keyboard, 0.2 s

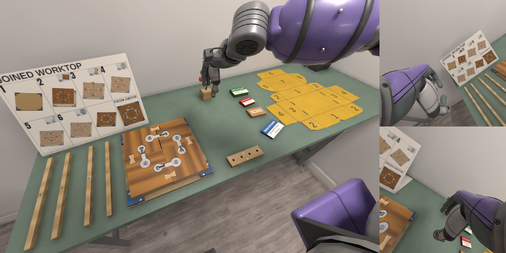R 67 284 421, 0 100 2, -31 -2 95, 50, tips 15 14 124, 21 79 125, 4 79 126, -12 79 122. L -495 96 77, 0 100 0, 38 0 -93, 12, tips 18 -28 106, 18 -66 108, 6 -43 74, -10 -40 65. Base. Head -22 49. Camera 504, 0 76 65, 100 0 0

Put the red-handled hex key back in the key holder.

R> a1 r5 s36
